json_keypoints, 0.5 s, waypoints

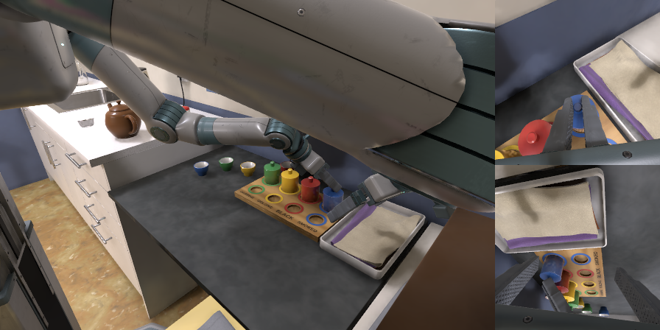R 650 -181 913, 0 60 -80, -100 0 0, 128. L 713 -31 880, 66 -9 -75, -14 -99 0, 15. Base. Camera 187 -599 1331, 36 82 -45, 91 -42 -4
{"right": {"points": [650.0, -252.8, 1008.6, 723.9, -180.6, 912.8, 576.3, -181.0, 912.3]}, "left": {"points": [633.8, -20.4, 969.4, 710.5, -48.5, 879.8, 715.3, -13.9, 879.8]}, "base": [0.0, 0.0, 0.000]}

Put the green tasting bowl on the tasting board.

{"right": {"points": [650.6, -252.4, 1008.9, 723.9, -179.7, 913.0, 576.4, -181.4, 912.5]}, "left": {"points": [633.2, -20.0, 969.2, 708.2, -60.9, 879.8, 716.6, -1.6, 879.8]}, "base": [-0.6, 0.6, 0.000]}
